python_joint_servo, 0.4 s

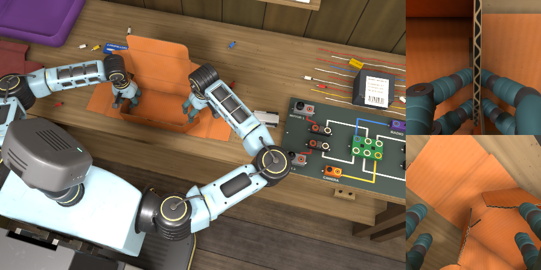R joints 79 51 -76 107 -97 90 98, 480 -183 105, 9 9 -99, -72 69 0, 95, tips 18 -56 131, 19 55 131, -19 55 131, -19 -55 131. L joints 75 31 -86 92 -105 86 152, 489 99 18, 3 1 -100, 0 100 1, 0, tips 18 8 130, 19 -6 130, -19 -1 128, -19 14 130. Torso joints 615. Base. Camera -65 -378 1181, 38 14 -91, 26 -96 -4
right.servo_j([1.374, 0.889, -1.332, 1.862, -1.687, 1.565, 1.712])
right.gripper.move(0.095)
right.move_thumb(0.018, -0.056, 0.131)
right.move_index(0.019, 0.055, 0.131)
right.move_middle(-0.019, 0.055, 0.131)
right.move_ring(-0.019, -0.055, 0.131)
left.servo_j([1.311, 0.535, -1.500, 1.610, -1.827, 1.506, 2.645])
left.gripper.move(0.000)
left.move_thumb(0.018, 0.008, 0.130)
left.move_index(0.019, -0.006, 0.130)
left.move_middle(-0.019, -0.001, 0.128)
left.move_ring(-0.019, 0.014, 0.130)
torso.move(0.615)
base.move(0.000, 0.000, 0.000)

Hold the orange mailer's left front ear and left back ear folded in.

right.servo_j([1.397, 0.858, -1.371, 1.748, -1.674, 1.651, 1.011])
right.move_thumb(0.018, -0.056, 0.130)
right.move_middle(-0.019, 0.056, 0.131)
right.move_ring(-0.019, -0.056, 0.131)
left.servo_j([1.301, 0.534, -1.507, 1.607, -1.837, 1.494, 2.644])
left.move_thumb(0.019, -0.001, 0.127)
left.move_index(0.019, 0.007, 0.124)
left.move_middle(-0.019, 0.006, 0.125)
left.move_ring(-0.019, 0.003, 0.125)
torso.move(0.614)
